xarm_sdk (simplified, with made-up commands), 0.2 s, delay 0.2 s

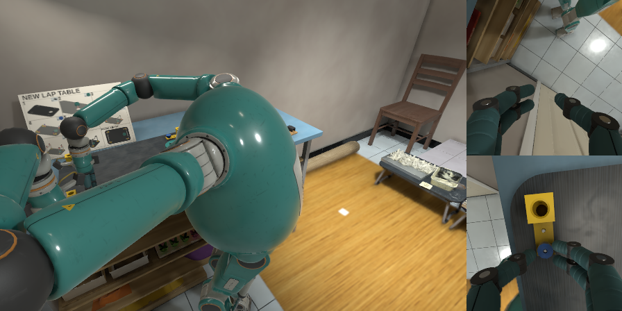R 487 32 897, 6 6 -100, 59 -81 -2, 22, tips 0 -20 144, 12 19 146, -12 19 147. L 307 316 1016, 0 -1 -100, -94 34 -1, 27, tips 0 23 145, 12 -21 147, -12 -21 147. Base. Camera -116 626 1466, 13 -83 -54, -99 -15 -1
right.set_servo_cartesian([487.0, 32.3, 896.8, -179.0, -4.9, 36.0])
right.set_gripper_position(147)
right.move_thumb(0.0, -20.0, 144.5)
right.move_index(11.5, 18.7, 145.9)
right.move_middle(-11.5, 19.1, 146.5)
left.set_servo_cartesian([306.7, 315.5, 1016.0, -179.7, -0.5, -109.6])
left.set_gripper_position(182)
left.move_thumb(0.0, 22.9, 145.4)
left.move_index(11.5, -21.1, 146.6)
left.move_middle(-11.5, -21.2, 146.6)
base.move(0.0, 0.0, 0.0)

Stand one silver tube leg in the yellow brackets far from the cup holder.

right.set_servo_cartesian([487.0, 32.5, 913.8, -179.0, -4.9, 36.1])
right.set_gripper_position(180)
right.move_thumb(0.0, -22.5, 145.5)
right.move_index(11.5, 20.6, 146.4)
right.move_middle(-11.5, 21.2, 146.5)
left.set_servo_cartesian([306.8, 315.4, 1016.3, -179.6, -0.5, -109.6])
left.move_index(11.5, -20.8, 146.5)
left.move_middle(-11.5, -21.0, 146.6)
base.move(0.1, -0.1, 0.0)
